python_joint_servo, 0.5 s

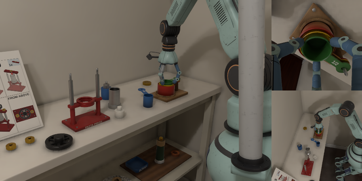R joints 30 22 106 6 45 55, 396 -234 925, 0 -1 -100, 4 -100 1, 57, tips 0 -36 146, 32 18 146, -32 18 147. Torso joints 246. Base. Camera -201 809 1295, 57 -75 -34, -79 -61 3
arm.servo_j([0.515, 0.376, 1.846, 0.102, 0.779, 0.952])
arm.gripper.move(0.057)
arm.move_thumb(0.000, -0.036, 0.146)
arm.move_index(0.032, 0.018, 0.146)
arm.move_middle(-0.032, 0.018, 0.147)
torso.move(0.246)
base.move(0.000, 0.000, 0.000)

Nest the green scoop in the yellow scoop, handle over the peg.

arm.gripper.move(0.067)
arm.move_thumb(0.000, -0.042, 0.146)
arm.move_index(0.036, 0.021, 0.146)
arm.move_middle(-0.035, 0.020, 0.147)
